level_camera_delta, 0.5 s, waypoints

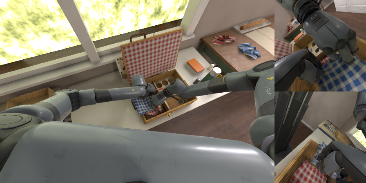R 123 702 241, -13 99 -5, -92 -14 -38, 0, tips 17 41 123, 24 57 125, 6 56 124, -14 43 56. L 82 705 329, -13 99 -6, -91 -15 -38, 0, tips 17 -41 122, 24 -56 125, 6 -55 123, -14 -43 56. Base. Head 6 63. Camera 1600, 0 89 46, 100 0 0

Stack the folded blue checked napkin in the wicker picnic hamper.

R529540512497501508500t505530485i499482493m500484492r500500500 L527540512497500509500t505472486i498519492m500514492r500500501 B500500500
